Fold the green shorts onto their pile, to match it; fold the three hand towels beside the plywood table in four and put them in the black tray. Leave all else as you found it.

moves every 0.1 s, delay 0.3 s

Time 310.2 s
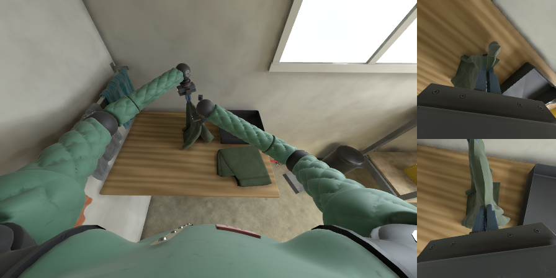C552 R487657408480582554591495542004e607645324 L467659450505600502590495542004e391608344 E500552

R494497501 L494498501 B498493500
R491497501e490497507 L491497501 B497491500
R490498502 L490498502 B497489500
R489498502500499500500 L489498502 B496488499
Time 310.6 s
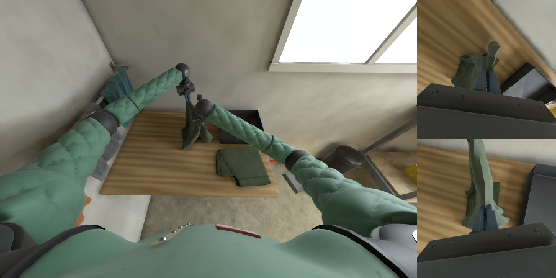C552 R485658409480582554591495542004e605645325 L465659451505600502590495542004e391608344 E500552

R488498503 L487498503 B496487500
R486498503 L486498503501499500500 B495486500
R485498503 L485498504 B495485500
R486498503 L485498503e503495504 B495484499
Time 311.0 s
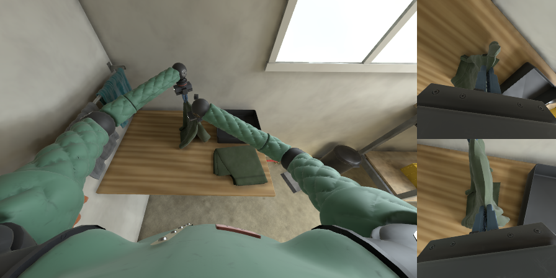C552 R480658410480582554590495543004e601645327 L460659452505600502590495542004e389608344 E500552

R485497503 L486497503 B496484500
R485498504 L486498504 B495485500
R486499504 L485499504 B495485500
R486498503 L485498503 B495486499
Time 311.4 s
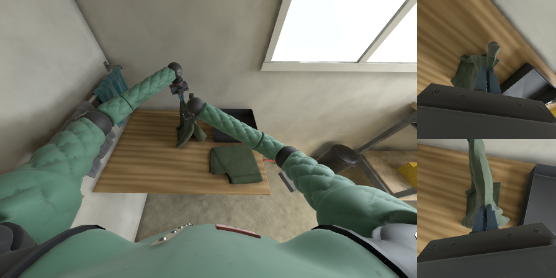C552 R474658412479582554590495543004e595645329 L454659454505600503590494543004e386607343 E500552

R487497502 L486497502 B496486500
R488497502 L489497502 B496487500
R489498502 L490498502 B497488500
R492498502 L492498502 B497490500
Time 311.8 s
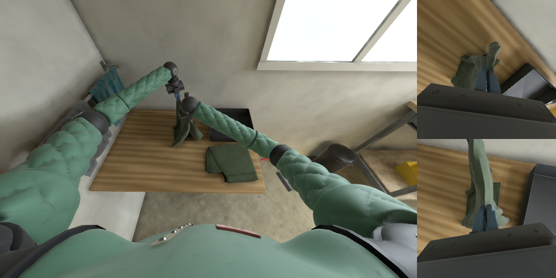C552 R467658414479582554590495543004e588645331 L446659456505600502590494543004e384605341 E500552

R492498501e491496506 L493498502 B497492500
R494498501 L494498501 B498494500
R496498500 L496498500 B499495500
L498498500
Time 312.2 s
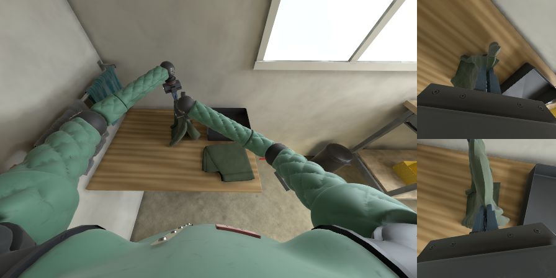C552 R462658415479582554590495543004e584644333 L442659457505600502590494543004e382605341 E500552

R501498499
R500498499 L500497499 B499499500
R499497499 L499497499
R499497499 L498497499 B499498500
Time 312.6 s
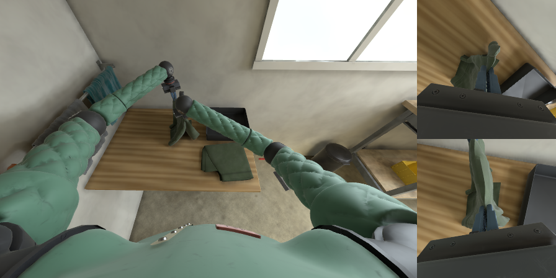C552 R461658415479582554590495543004e583643333 L441659457505600502590494543004e382605341 E500552

R498497500 L498497499 B499497499
R497498500 L497498500 B499495500
R496498500 L497498501 B499495500
R495498500 L495498501 B498494500
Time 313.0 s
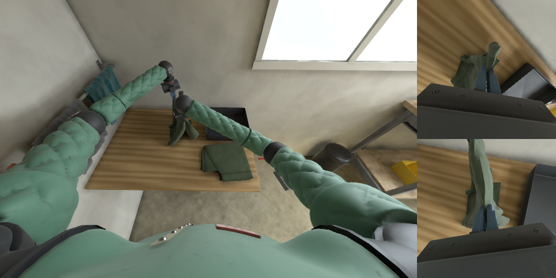C552 R460658416479582554590495543004e583643334 L440659458505600502590494543004e382604341 E500552

R494498501 L494498500 B498493500
R492497501 L492497500 B498492500
R492497501 L492497501 B497492500
R493498501 L493498502 B497492500
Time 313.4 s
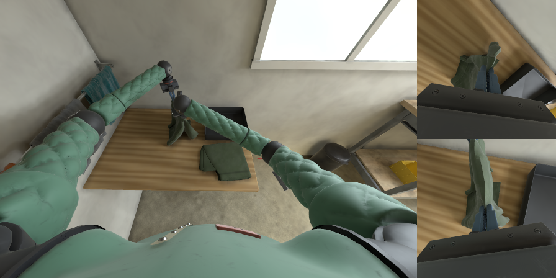C552 R458658416479582554590495543004e580643334 L438659458505600502590494543004e382604340 E500552

R492498501 L492498502 B497491500
R491498502 L492498502 B497490500
R491498502 L491498502 B497490500
R491497502 L491497502 B497490499
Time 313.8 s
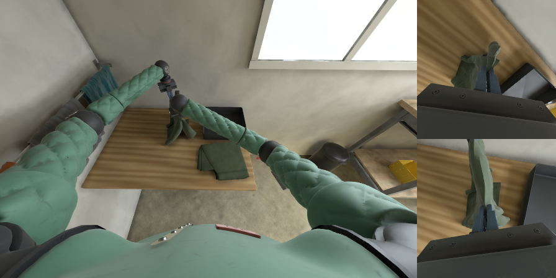C552 R454658417479582554590495543004e577642335 L434659459505600502590494543004e381604340 E500552

R490497502 L490497502e508495507 B497490499
R490498502 L490498501 B497490500
R490498501 L490498502 B496489500
R491498501 L491498501 B496489500
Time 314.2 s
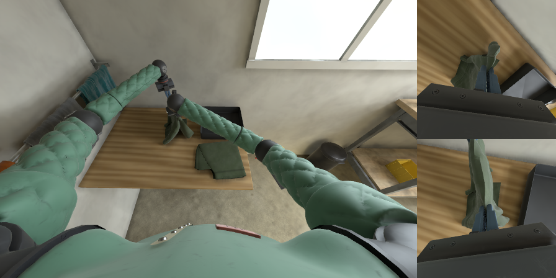C552 R450658419479582554590495543004e572642336 L429659461505600502590494543004e380603340 E500552

R492497501 L491497501 B497490500
R491497502 L490497502 B497490500
R490498502 L490499502 B497490500
R491499502e487494505 L491498501 B497490500
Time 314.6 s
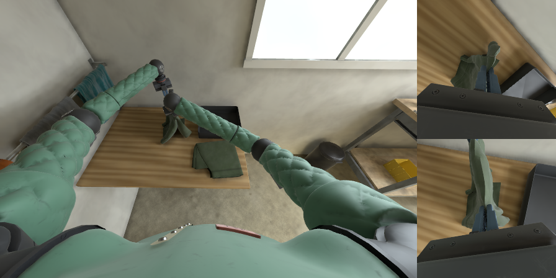C552 R446658420479582554590495543004e568641337 L426659462505600502590494543004e379602340 E500552

R492498501 L492498501 B497491500
R492497501 L493497501 B497492500
R492497501 L493497501 B498492500
R493497501 L493498501 B498492500
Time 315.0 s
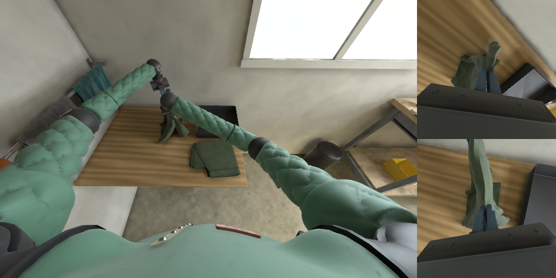C552 R441658421479582554590495543004e564639338 L421659463505600502590494543004e378601340 E500552

R495498501 L494499501 B498493500
R496498500 L496498501 B498494500
R496497500 L496497500 B498495500
R496497500 L496497500 B498496500
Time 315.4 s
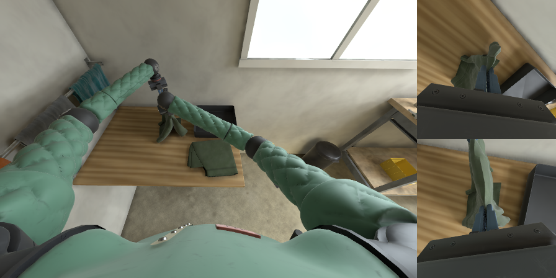C552 R438658422479582554590495543004e561639339 L418659464505600502590494543004e378601340 E500552

R497498499 L497497499 B499497500
R498498499 L499498499 B500497500
hold
L501498500
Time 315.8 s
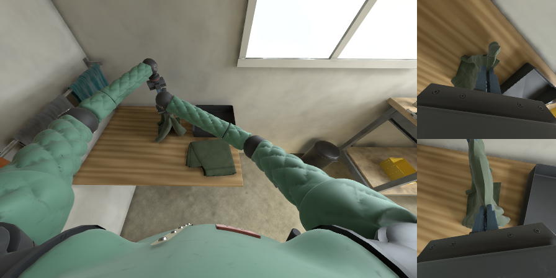C552 R436657423479582554590495543004e559638339 L415659465505600502590494543004e378600340 E500552

R501498499
hold
hold
hold
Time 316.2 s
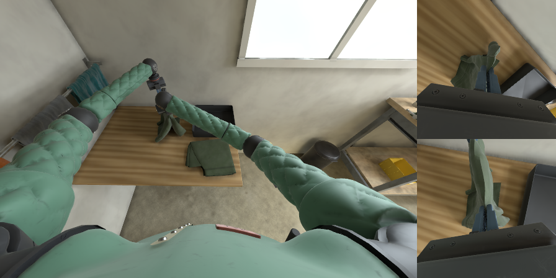C552 R435658423479582554590495543004e558638339 L415659465505600502590494543004e378600340 E500552

hold
L501498498
hold
hold
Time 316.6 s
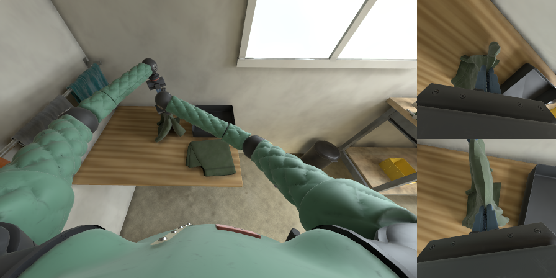C552 R435657423479582554590495543004e559638339 L415659465505600502590494543004e378600340 E500552

hold
hold
hold
hold
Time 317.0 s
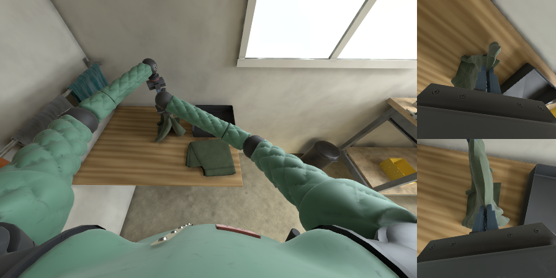C552 R435658423479582554590495543004e559638339 L415659465505600502590494543004e378600340 E500552

hold
hold
hold
L501498498
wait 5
E489499
E468498
E437496
E406494
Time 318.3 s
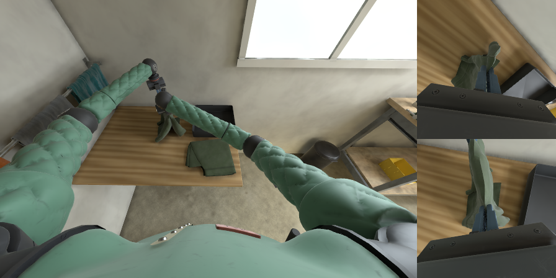C552 R434658422479582554590495543004e558638339 L413659464505600502590494544004e377600339 E500552

E377492
E355490
E342489
L502497499 E339489
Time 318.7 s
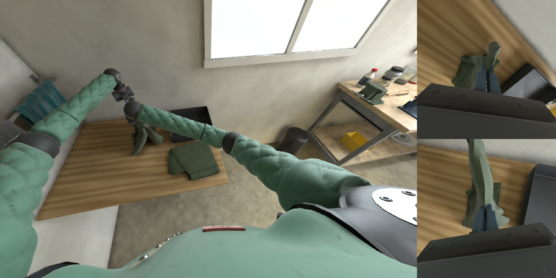C551 R386658397466582546576495565004e528638350 L356659432504600504575494566004e353601302 E484551

E344489
E357490
E379492
E410494
